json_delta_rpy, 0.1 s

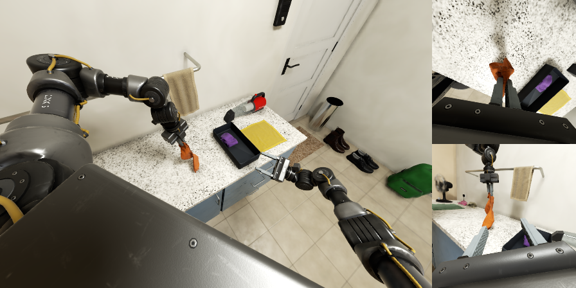R 539 -10 439, 0 100 9, 93 -3 38, 70. L 445 365 494, 16 -4 -99, 97 -17 17, 7. Base. Head 25 52. Camera 119 31 1040, 56 26 -79, 42 -91 0

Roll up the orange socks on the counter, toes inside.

{"left": {"position": {"x": -5.6, "y": 2.6, "z": -7.2}, "rotation": {"roll": -0.1, "pitch": -0.6, "yaw": -0.4}, "grip": 0.04}}
